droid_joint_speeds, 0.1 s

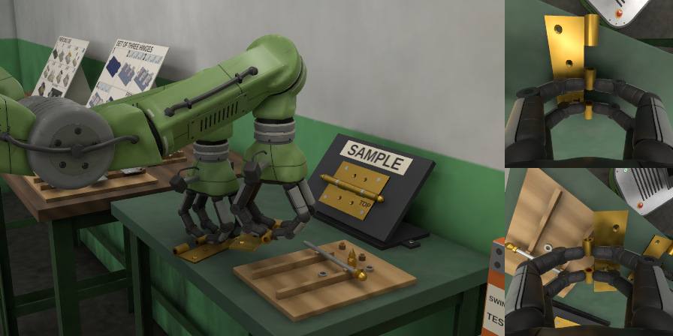R joints -22 -4 65 48 126 140 1, 505 -31 63, 0 -1 -100, -83 56 0, 7, tips 18 -12 130, 18 11 130, -18 11 130, -18 -12 130. L joints -13 -26 62 70 129 136 91, 431 115 1, 0 0 -100, -62 79 0, 7, tips 18 12 130, 18 -11 130, -18 -11 130, -18 12 130. Torso joints 730. Base. Camera 308 -854 415, 19 94 -28, 98 -20 0

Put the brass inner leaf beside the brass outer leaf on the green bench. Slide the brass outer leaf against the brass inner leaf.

[0.12, -0.05, 0.00, 0.06, 0.01, -0.01, 0.02, 1.00, 0.000, 0.000, 0.000, 0.000, 0.000, 0.000, 0.000, 0.000, 0.000, 0.000, 0.000, 0.000, -0.14, 0.17, -0.05, -0.15, 0.01, -0.01, -0.04, 1.00, 0.000, 0.000, 0.000, 0.000, 0.000, 0.000, 0.000, 0.000, 0.000, 0.000, 0.000, 0.000, 0.000, -0.006, 0.000, 0.09]
